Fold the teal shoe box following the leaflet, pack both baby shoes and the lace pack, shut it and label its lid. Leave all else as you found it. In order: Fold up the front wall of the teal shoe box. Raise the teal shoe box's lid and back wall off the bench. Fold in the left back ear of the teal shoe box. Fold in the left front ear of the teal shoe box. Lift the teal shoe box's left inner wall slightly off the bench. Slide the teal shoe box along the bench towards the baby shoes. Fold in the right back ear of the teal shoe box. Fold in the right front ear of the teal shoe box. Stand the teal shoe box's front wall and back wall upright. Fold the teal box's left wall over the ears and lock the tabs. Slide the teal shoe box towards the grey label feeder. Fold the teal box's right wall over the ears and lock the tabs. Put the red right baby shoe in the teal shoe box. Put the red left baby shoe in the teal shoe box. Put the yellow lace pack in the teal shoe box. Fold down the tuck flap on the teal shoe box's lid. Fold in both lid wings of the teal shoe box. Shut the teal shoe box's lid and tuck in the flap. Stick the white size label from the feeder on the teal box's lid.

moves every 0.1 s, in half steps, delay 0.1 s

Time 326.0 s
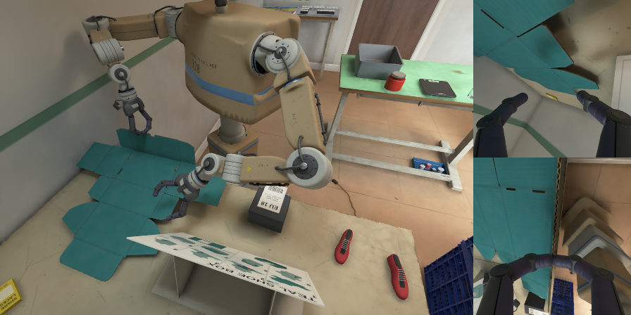C544 R403637431515596478531517593000t500494630i500508629e367559492 L434654357421558481554552434074t500546646i500455646e539597344

L499508468543438538500
L499506468542440535500
L499506468544438536500
L497506468542440535500
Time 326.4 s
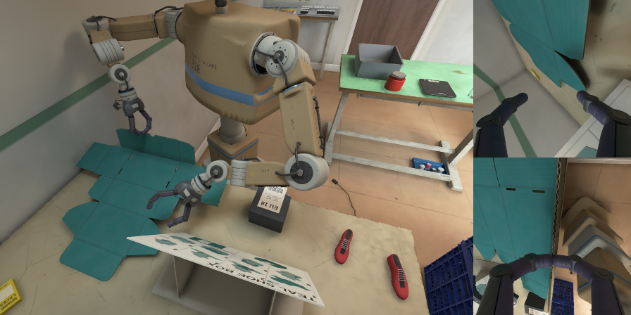C544 R403637431515596478531517593000t500494630i500508629e367560492 L433655349420547463556580480074t500546646i500455646e540607351

L496514470540442535500
L491544481530460525500
L488570497515484513500e471528535
L491556502505496506500
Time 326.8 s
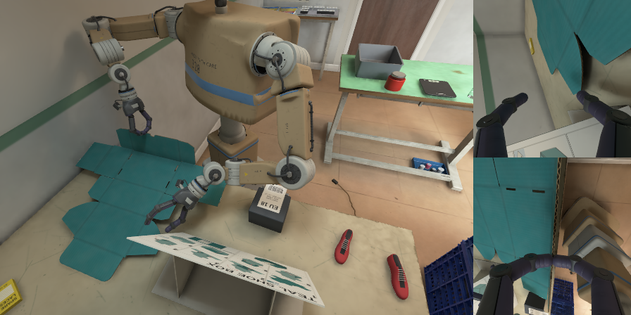C544 R403637431515596478531517593000t500494630i500508629e367560492 L432660342427543447537590522074t500546646i500455646e536617360

L497522503501500502500
hold
R502496501
hold
